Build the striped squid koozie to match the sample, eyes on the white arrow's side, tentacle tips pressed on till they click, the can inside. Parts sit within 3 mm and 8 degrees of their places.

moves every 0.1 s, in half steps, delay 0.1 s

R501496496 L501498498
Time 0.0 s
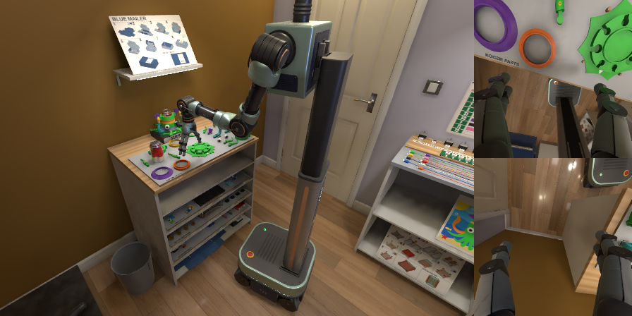C534 R555644679500600500451500413126t500425646i512574647m488574647e613580624 L444666523500600500549500587126t500575645i512426647m488426647e512614481

L496496500
L489492506
L477486515
L467482524
L470484522
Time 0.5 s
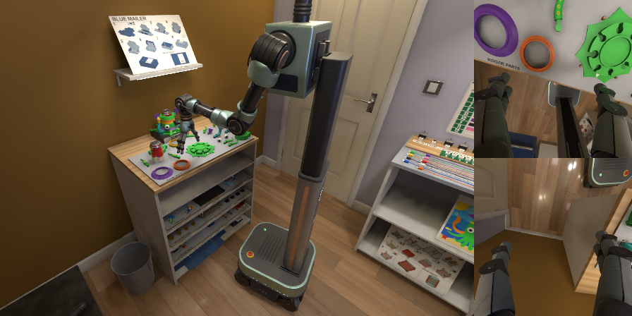C534 R555644679500600500451500413126t500425646i512574647m488574647e613580624 L439664526500600500549500587126t500575645i512426647m488426647e506611484

L479488515
R501498496 L490494505
L496496499
hold
hold
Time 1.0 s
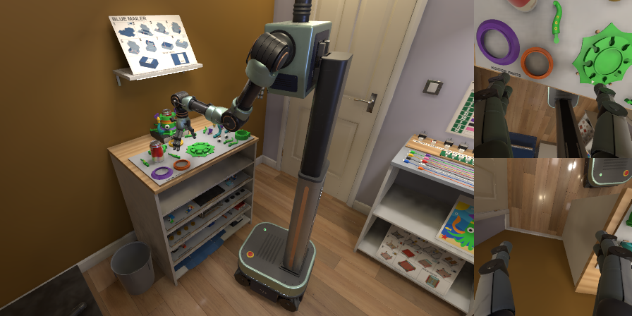C534 R555644679500600500451500413126t500425646i512574647m488574647e613580624 L436663529500600500549500587126t500575645i512426647m488426647e503609486

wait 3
L501498496
hold
hold
L501498496
B500500498
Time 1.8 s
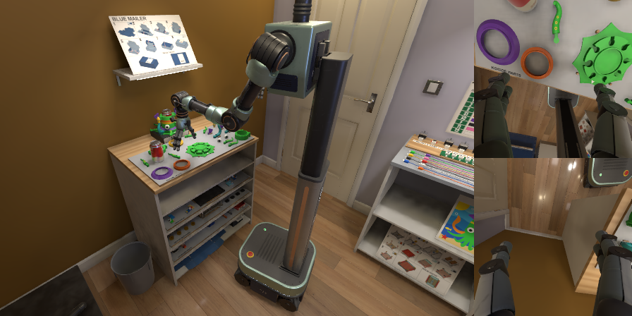C534 R555644679500600500451500413126t500425646i512574647m488574647e613581624 L436663529500600500549500587126t500575645i512426647m488426647e503609486

L501498496 B500501491
B501502482
B502503473
B502503465
B502504457
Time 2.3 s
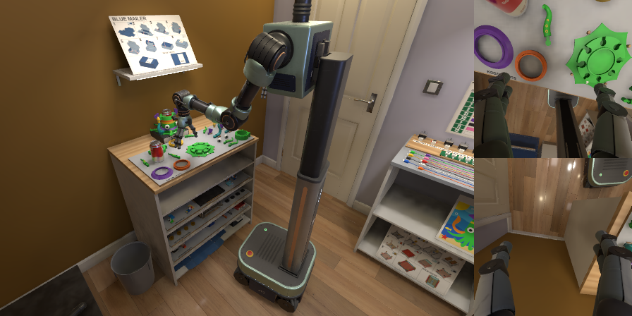C534 R566644680500600500445500416126t500425646i512574647m488574647e622581620 L437663537500600500554500584126t500575645i512426647m488426647e501609491

B503504450
B503505441
B503506435
B504506431
B505506426
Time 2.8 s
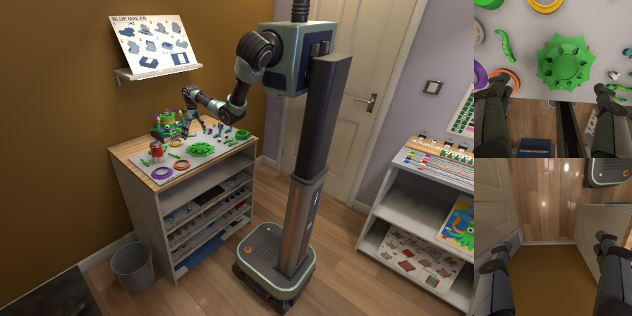C534 R602644676500600500429500430126t500425646i512574647m488574647e645580605 L446663564500600500571500570126t500575645i512426647m488426647e499609506

B504507424
B504507422
B505507418
B505507420
B504507418
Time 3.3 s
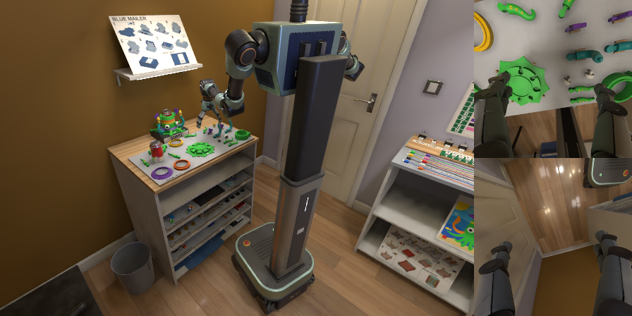C534 R649644658500600500411500454126t500425646i512574647m488574647e669580577 L467663597500600500589500546126t500575645i512426647m488426647e500609527

B504507423
B504507423
B504507427
B504506431
B504506437
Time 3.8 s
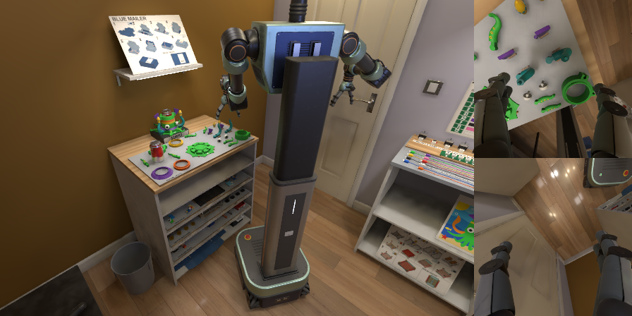C534 R688644629500600500402500481126t500425646i512574647m488574647e684580546 L496663622500600500598500519126t500575645i512426647m488426647e507609545

B503505444
B503504450
B502504458
B502503466
B501502476
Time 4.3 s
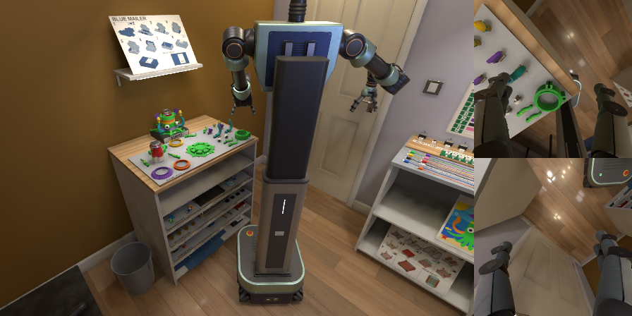C534 R708645603499600500400499501126t500425646i512574647m488574647e688580525 L519663634499600500600501499126t500575645i512426647m488426647e514609555

B501501483
hold
hold
hold
hold
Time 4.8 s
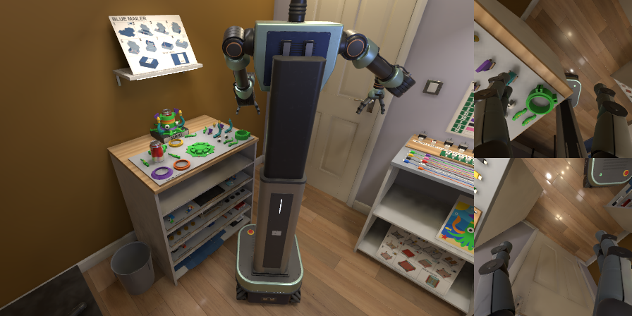C534 R712644597500600500400500505126t500425646i512574647m488574647e689581521 L524663636500600500600500495126t500575645i512426647m488426647e516609557

hold
hold
L487498495500502500500t500493500i500507500m500507500
L472500489500506500500t500488500i500512500m500512500
L451502483500514500500t500489500i500512500m500512500
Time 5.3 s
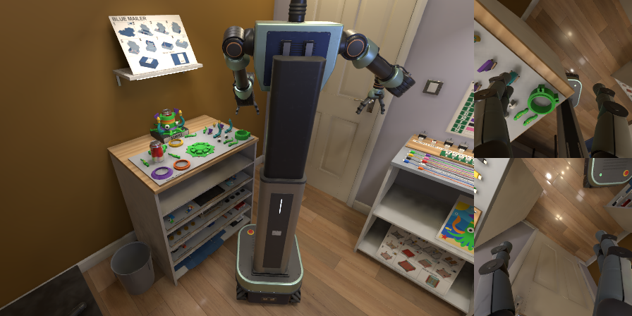C534 R712645598500600500400500505126t500425646i512574647m488574647e689581521 L521663635500600500600500493119t500569646i512433647m488433647e514610556

L427502478500524500500t500491500i500511500m500511500
L404504471501534498500t500493500i500511500m500511500
L388506467501544498500t500494500i500511500m500511500
L384506463500554500500t500494500i500511500m500511500
L384506463500558500500t500494500i500511500m500511500
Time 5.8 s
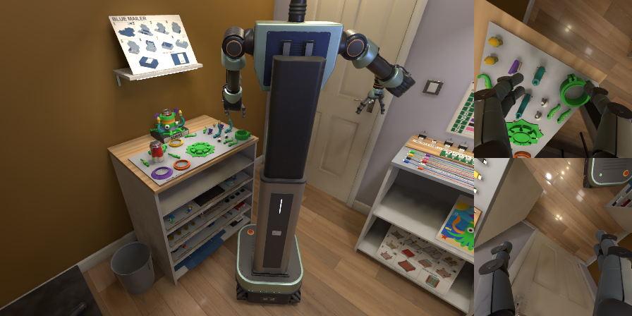C534 R712644597500600500400500505126t500425646i512574647m488574647e689581521 L496664627500600500591500459090t500557646i512450647m488450647e493615548

L383506465500562500500t500493500i500511500m500511500
L381506464500564500500t500492500i500511500m500511500
L384506463500564500500t500491500i500512500m500512500
L384506463500564500500t500491500i500512500m500512500
L381506464500562500500t500491500i500512500m500512500
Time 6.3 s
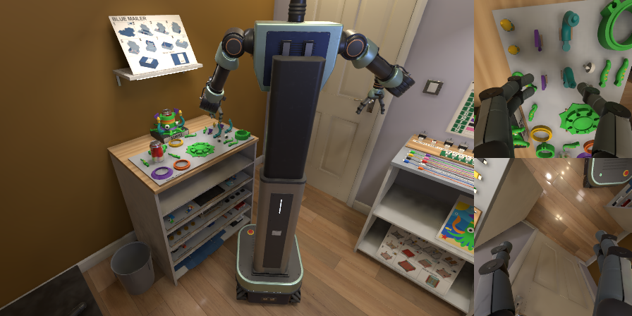C534 R712644597500600500400500505126t500425646i512574647m488574647e689581521 L464666617500600500551500414062t500545646i512466647m488466647e465609537

L383506465500558500500t500491500i500513500m500513500
L384510463500554500500t500489500i500506500m500506500
L391516466500548500500t500488500i500506500m500506500
L407534470500538500500t500487500
L432552477500526500500t500497499i500503499m500503499
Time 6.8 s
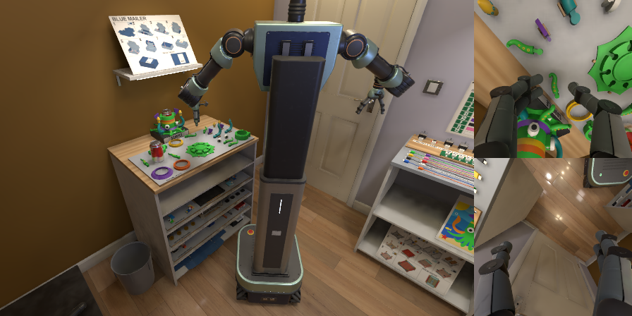C534 R712644597500600500400500505126t500425646i512574647m488574647e689581521 L434671609500600500507500400034t500529646i512478647m488478647e447598531

L458562486500516500500t500490496i500509497m500509497
L483556493t500497499i500502499m500502499
L495540496t500489497i500506498m500506498
L499524497t500485496i500509497m500509497
L501510498t500501501i500498501m500498501
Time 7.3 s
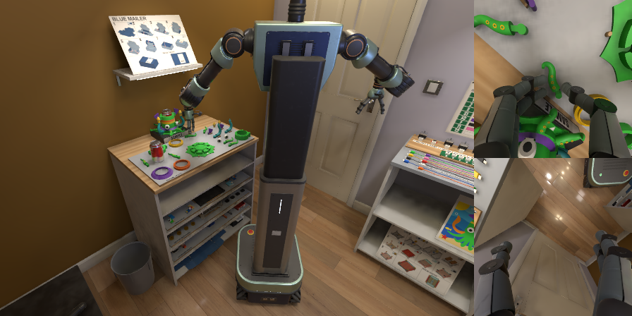C534 R712644598500600500400500505126t500425646i512574647m488574647e688581522 L428684607501600500500500400014t500517643i512486644m488486644e451601534

Lt500505503i500493502m500493502
hold
hold
L499506497
L501516498t500501500
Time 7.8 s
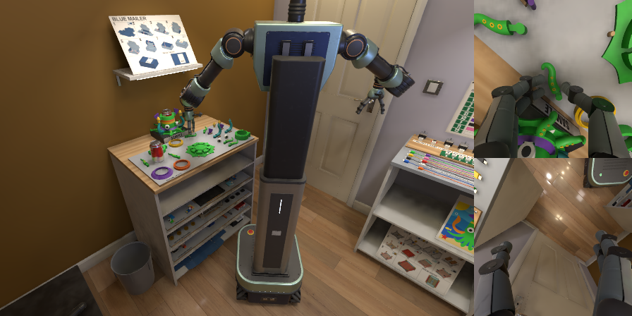C534 R712644597500600500400500505126t500425646i512574647m488574647e689581521 L428685607500600500500500400025t500521645i512479646m488479646e451601535

L500522500
L500522500
L500518500502500501500
L499512497
hold
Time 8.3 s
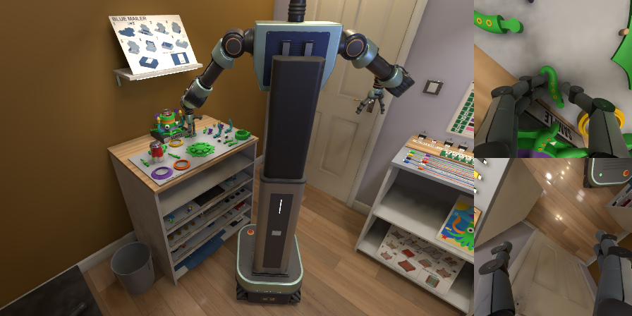C534 R712644598500600500400500505126t500425646i512574647m488574647e689581521 L429691607500600500500500400026t500522645i512479646m488479646e454603537

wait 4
L501498498
hold
L501498498
hold
hold
Lt500495500i500504500m500504500
hold
Lt500495500
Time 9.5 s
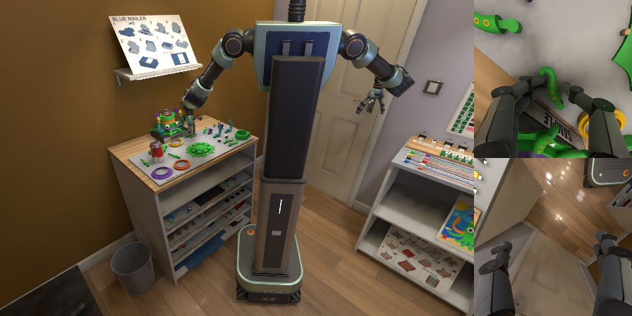C534 R712644597500600500400500505126t500425646i512574647m488574647e689581521 L429691607500600500500500400022t500520645i512481646m488481646e454603537

Lt500495500i500504500m500504500
Lt500495500i500504500m500504500
Lt500495500i500504500m500504500
Lt500500499i500504500m500504500
Lt500496498i500502499m500502499
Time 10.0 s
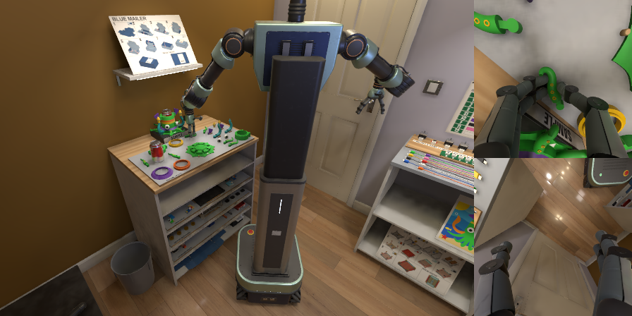C534 R712644597500600500400500505126t500425646i512574647m488574647e689581521 L429691607500600500500500400012t500514646i512485647m488485647e454603537

Lt500488495i500507497m500507497
Lt500481492i500512495m500512495
Lt500482491m500514494
Lt500483492i500514495m500515494
hold
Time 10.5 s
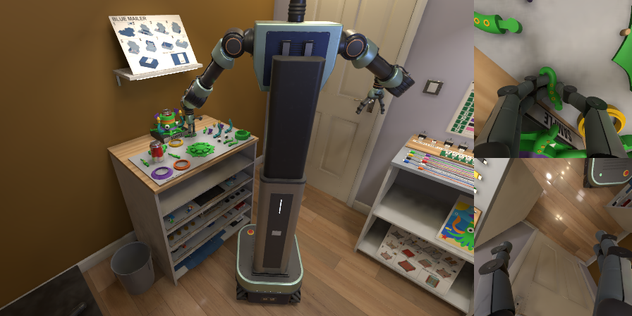C534 R712644597500600500400500505126t500425646i512574647m488574647e689581521 L429691607500600500500500400008t500511644i512486646m488486646e454603537

hold
L504490495
L507482492
L509472488
L510466485500502500500
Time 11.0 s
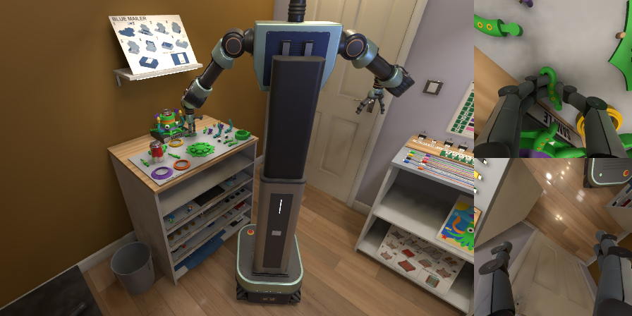C534 R712644598500600500400500505126t500425646i512574647m488574647e689581521 L430689606500600501500501400008t500512645i512487646m488486646e452602534

L516470465501514498500
L522478444501528498500
L529484426501544496500
L535488413502558494500
L537490407501568492500
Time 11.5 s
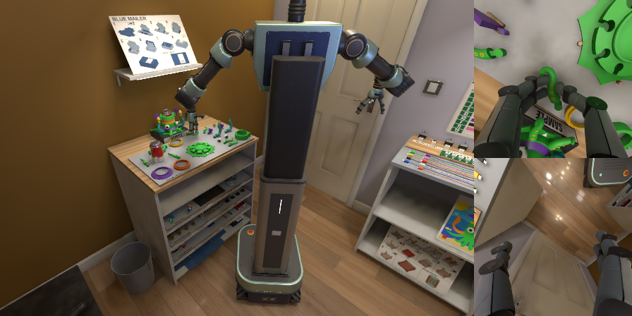C534 R712644597500600500400500505126t500425646i512574647m488574647e689581521 L436682593501600501475502403008t500511645i512487646m488486646e443595515

L536492409499574491500
L534492414499576491500
L534492414499576491500
L535492413497576490500
L533494416497572492500
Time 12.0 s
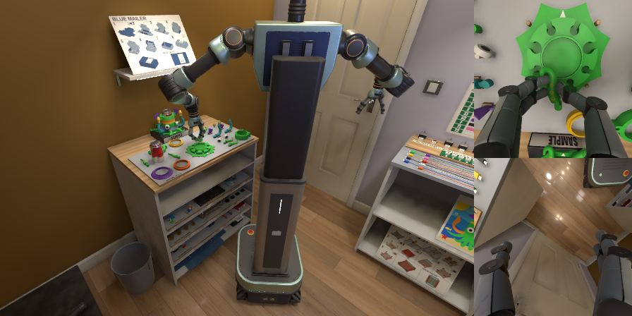C534 R712644597500600500400500505126t500425646i512574647m488574647e688581522 L447680569508600498418505443008t500511645i512487646m488486646e432578502

L532494418496564494500
L530496424496552494500
L525500432495542496500
L520506443496530499500
L516512459498518499500
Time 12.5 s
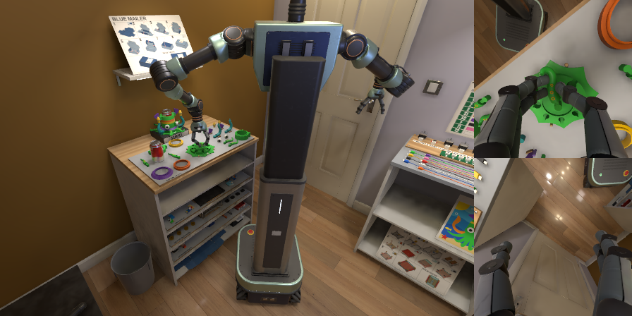C534 R712644597500600500400500505126t500425646i512574647m488574647e688581522 L455680548509599489401508491008t500511645i512487646m488486646e429570498

L511516472499510497500
L505516483
L501512492500500500500
L501506498
hold
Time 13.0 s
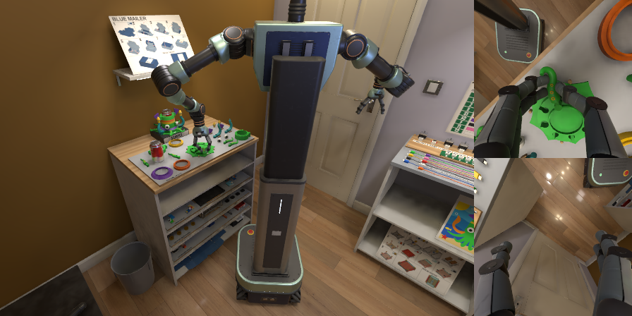C534 R712644597500600500400500505126t500425646i512574647m488574647e688581522 L457684543510599488400509497008t500511645i512487646m488486646e433574493

hold
hold
hold
L499502497500498500500t500484493i500513494m500516493
L497506497498496499500
L496506499
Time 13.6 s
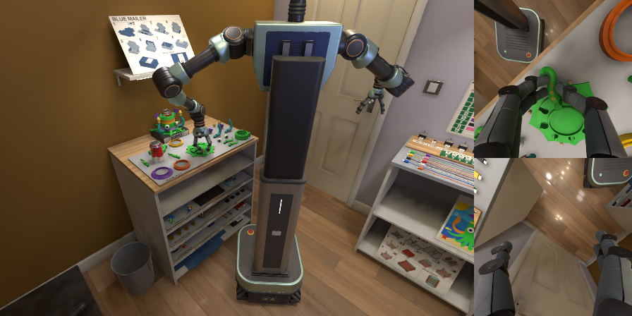C534 R712644597500600500400500505126t500425646i512574647m488574647e688581522 L457685543510599488401509495008t500512645i512487646m488486646e433575492

L500504500
L500502500
L497502501
L498502499502500501500
L498502499504500501500
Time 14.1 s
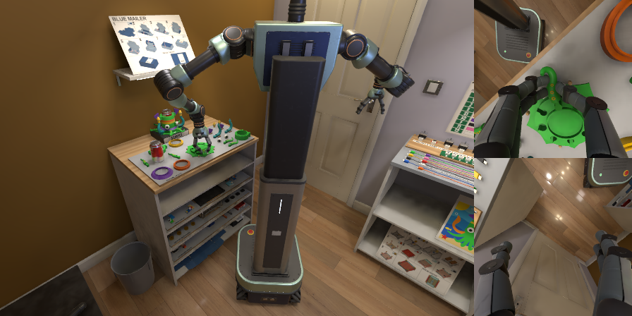C534 R712644597500600500400500505126t500425646i512574647m488574647e688581522 L457686543510599488401509495008t500512645i512487646m488486646e435577492

L499504497507500503500
L501506496509500504500
L501504496
hold
hold
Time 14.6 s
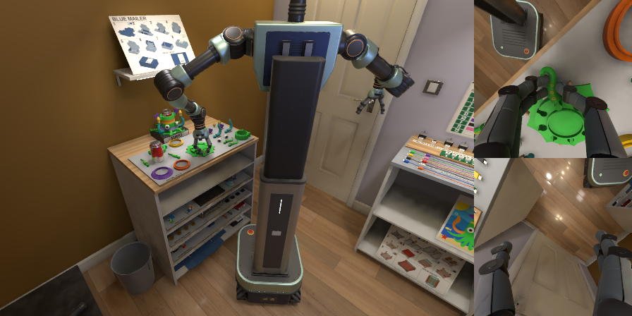C534 R712644597500600500400500505126t500425646i512574647m488574647e688581522 L457687543508599492400507496008t500512645i512487646m488486646e435577490

L499506497506500502500
L500510496511500504500
L502512494511500504500
L501510496509500504500
L499508497
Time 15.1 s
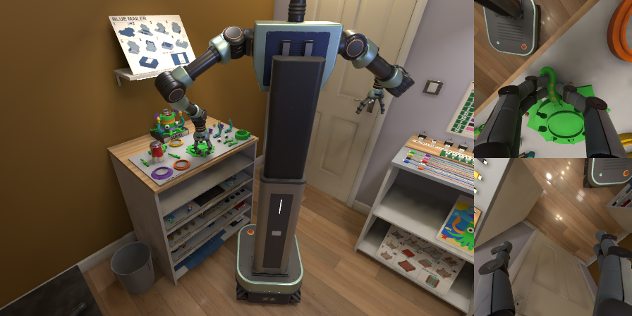C534 R712644597500600500400500505126t500425646i512574647m488574647e688581522 L457689543505600500400505496008t500512645i512487646m488486646e438578486

L499506497
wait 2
Lt500488494i500510496m500512495
Lt500496499i500503499m500504499
Lt500501500i500499500m500499500
Lt500502500i500498500m500498500
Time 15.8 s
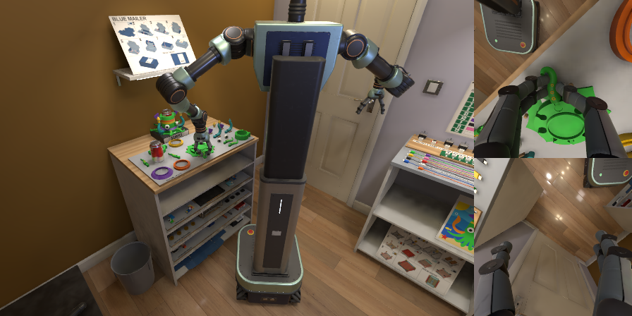C534 R712644597500600500400500505126t500425646i512574647m488574647e688581522 L457690543504600501400504496010t500513645i512487646m488485646e438579486

Lt500503500i500497500m500497500
Lt500503500i500497500m500497500
Lt500503500i500497500m500497500
Lt500503500i500499500m500499500
Lt500503500i500499500
Li500499500
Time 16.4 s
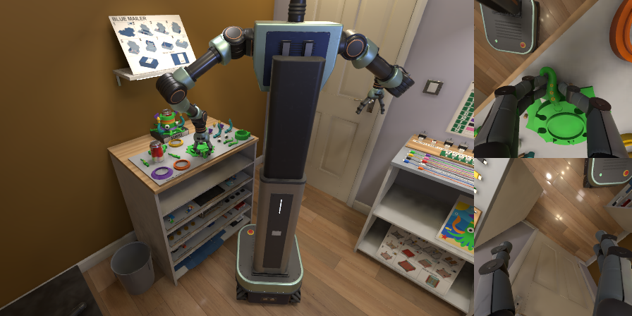C534 R712644597500600500400500505126t500425646i512574647m488574647e688581522 L457690543504600500400504496020t500519645i512483646m488482646e439579486

hold
hold
L500492500
L502482501
L512466509500504500500
L526458521499510502500
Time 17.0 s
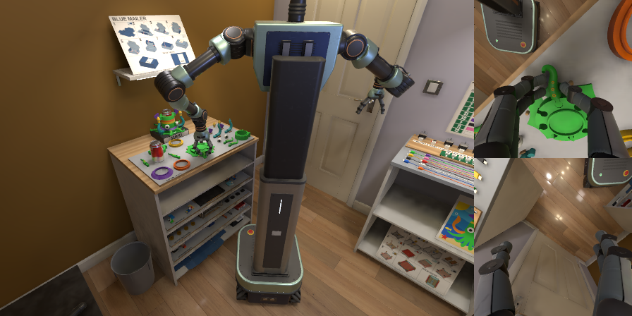C534 R712644597500600500400500505126t500425646i512574647m488574647e688581522 L458686544504600500400504497021t500519645i512482646m488482646e435575488

L548464542499524502500
L567480559499538502500
L579492568501552503500
L582500569501560503500
L584504570501564503500
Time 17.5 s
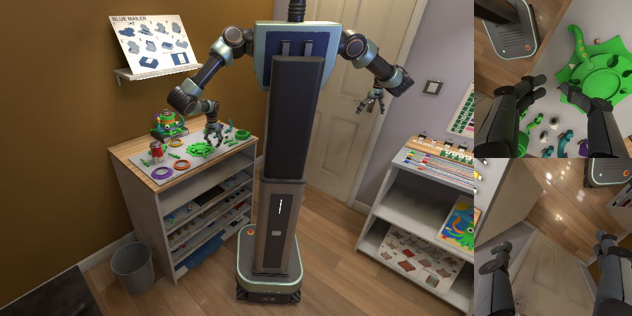C534 R712644597500600500400500505126t500425646i512574647m488574647e688581522 L476681560502600499407502536021t500519645i512482646m488482646e456599487

L582506569501562503500
L575506566501556503500
L564504555501546503500
L554504547502534501500
L544504537502524501500
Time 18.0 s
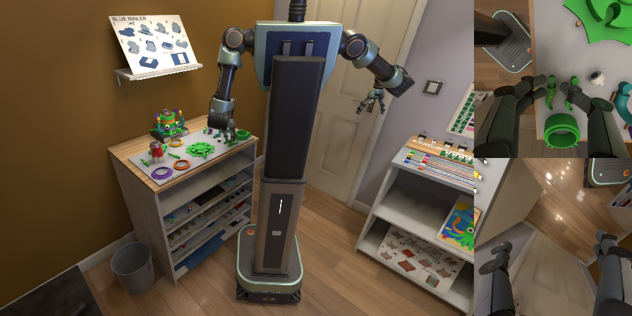C534 R712645598500600500400500505126t500425646i512574647m488574647e688581522 L495683577500600499433500574021t500519645i512482646m488482646e488617498

L529506524502514501500
L518506514500508500500
L506504507
hold
hold
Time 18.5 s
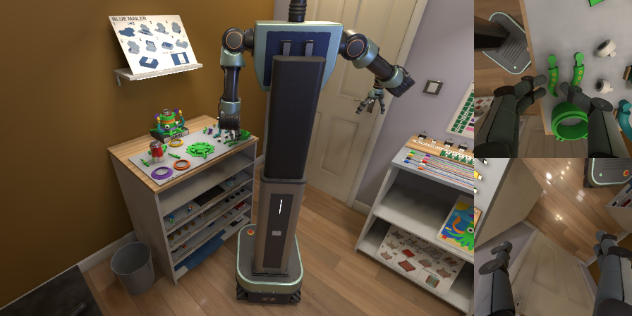C534 R712644597500600500400500505126t500425646i512574647m488574647e688581522 L500684581500600499439500579021t500519645i512482646m488482646e496619502

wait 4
L496500499
hold
hold
hold
L499508497503500499500t500504500i500495500m500496500
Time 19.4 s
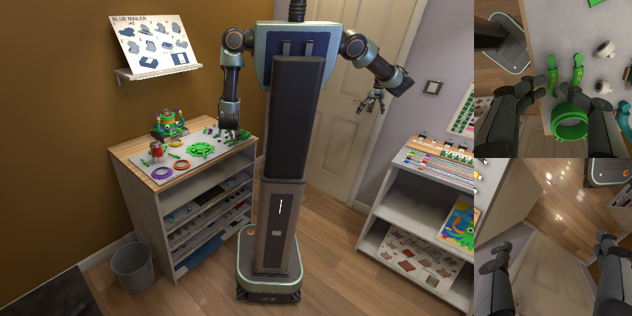C534 R712644597500600500400500505126t500425646i512574647m488574647e688581522 L500685581500600500439500579021t500519645i512482646m488482646e495619502

L497518497
L497524497500498500500
L498526499t500502500
L498520499
L498512499
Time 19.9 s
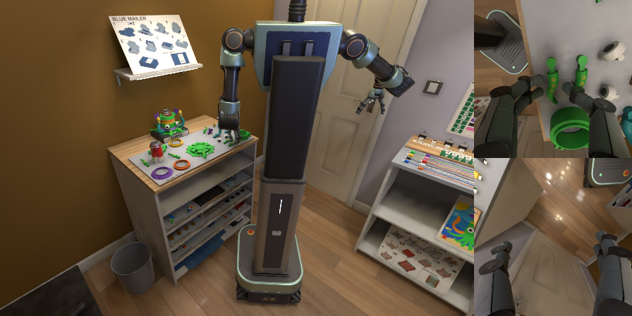C534 R712644597500600500400500505126t500425646i512574647m488574647e688581522 L500690581500600500438500578029t500524645i512477646m488478646e496619503

L499506497
hold
hold
hold
Lt500496500i500503500m500503500
Lt500495500i500504500m500504500
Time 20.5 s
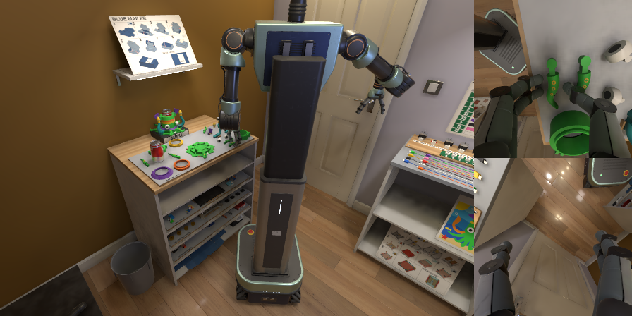C534 R712644597500600500400500505126t500425646i512574647m488574647e688581522 L500691581500600500438500578029t500524645i512477646m488478646e496619503

hold
Lt500495500i500504500m500504500
Lt500495500i500504500m500504500
Lt500495500i500504500m500504500
Lt500494499i500504500m500504500
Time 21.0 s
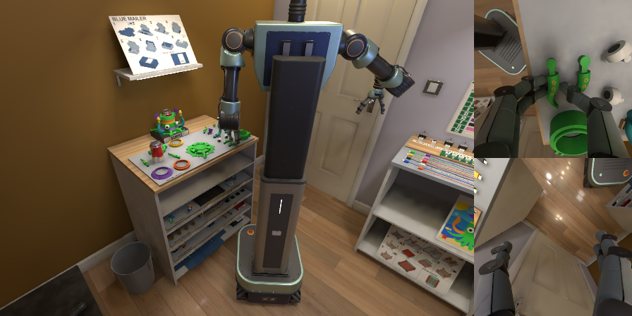C534 R712644597500600500400500505126t500425646i512574647m488574647e688581522 L500691581500600500438499578018t500518646i512483646m488484646e496619503

Lt500499499i500504500m500504500
Lt500495498i500502499m500503499
Lt500488495i500508497m500508497
Lt500481492i500512495m500512495
Lt500480491i500513494m500513494
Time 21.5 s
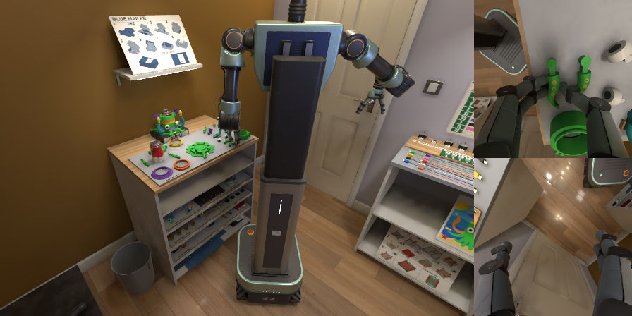C534 R712644597500600500400500505126t500425646i512574647m488574647e688581522 L500691581500600500438500578014t500516645i512485646m488486646e496619503

Li500514494m500514494
hold
hold
L496492499
L492482499
L478468500501498498500
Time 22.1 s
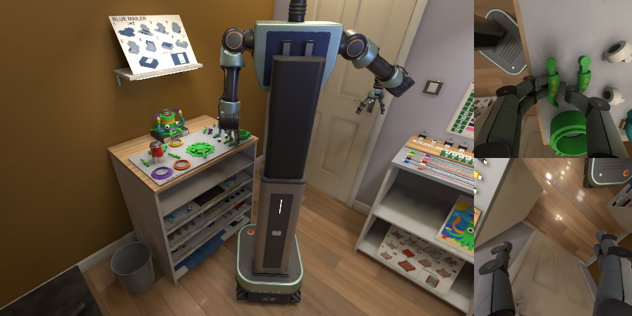C534 R712644597500600500400500505126t500425646i512574647m488574647e688581522 L500690581500600500438500578013t500515645i512485646m488486646e495619502

L461458502503494497500
L426464501506484496500
L400480502507476492500
L386490505510470491500
L389496503510468491500
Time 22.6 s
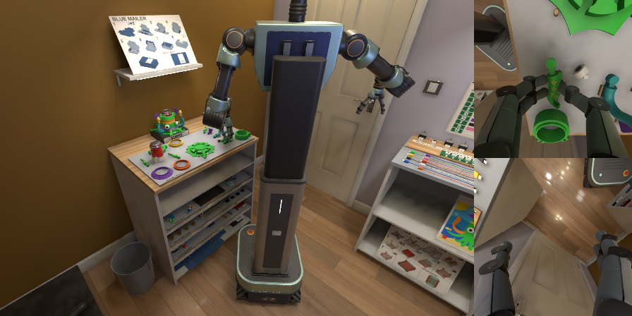C534 R712644597500600500400500505126t500425646i512574647m488574647e688581522 L482683582503600505428499569013t500515645i512485646m488486646e466610501

L402500502509470493500
L419500503508478497500
L441502503505486498500
L454504501504490500500
L472506500
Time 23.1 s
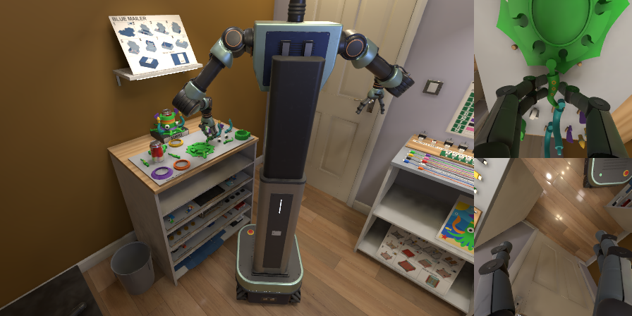C534 R712644597500600500400500505126t500425646i512574647m488574647e688581522 L460683583506599513415498552013t500515645i512485646m488486646e446597502

L484508498
hold
hold
hold
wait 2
L501498498
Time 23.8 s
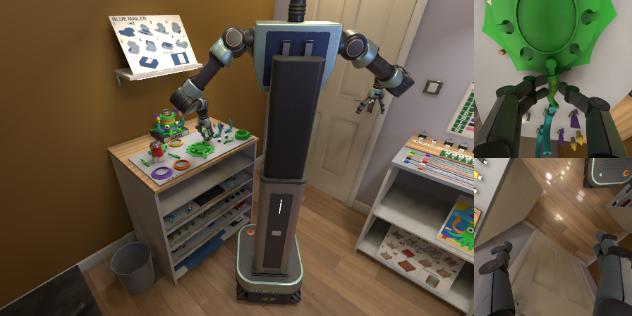C534 R712644597500600500400500505126t500425646i512574647m488574647e688581522 L457684584505599514414497551013t500515645i512485646m488486646e446596502

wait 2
L501502498
L500506500
L500506500502498501500
L499504497
hold
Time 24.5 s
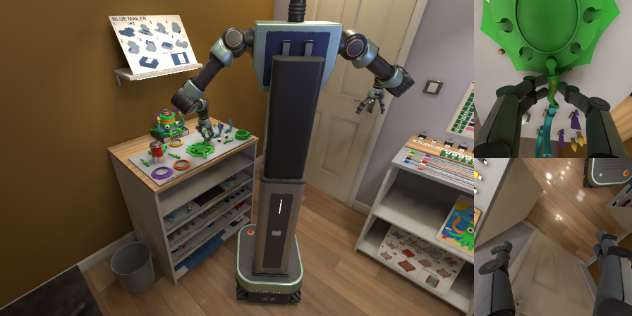C534 R712644597500600500400500505126t500425646i512574647m488574647e688581522 L457686584505599514414497550013t500515645i512485646m488486646e447598502

L497500497
L499502497
L499502497497500501500
L501504498492500503500
L500506500490500503500
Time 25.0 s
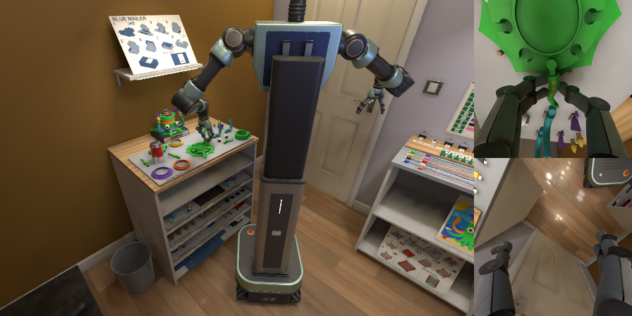C534 R712644597500600500400500505126t500425646i512574647m488574647e688581522 L457686583504599513414497550013t500515645i512485646m488486646e449599503

L500504500
hold
hold
L500504500494500504500
L500510500489500506500
